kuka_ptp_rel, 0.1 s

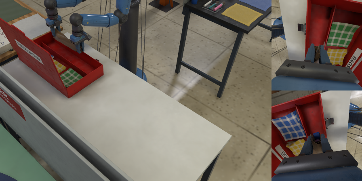R joints -14 7 105 0 -111 -74, 457 -123 151, 0 0 -100, -100 2 0, 30. L joints -11 6 105 0 -112 -80, 459 135 153, 0 0 -100, 100 -2 0, 19. Torso joints 827. Base. Camera 1298 1366 1305, -52 -46 -72, -68 73 3

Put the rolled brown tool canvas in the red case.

R: PTP_REL {A1 0.63, A2 -0.11, A3 0.07, A4 0.33, A5 0.06, A6 -0.51}
R: GRIP(21.1)
L: PTP_REL {A1 -0.56, A2 0.14, A3 -0.09, A4 -0.21, A5 -0.09, A6 0.48}
L: GRIP(9.4)
SET_base({forward 0.0, left 1.0, turn_left 0.02})
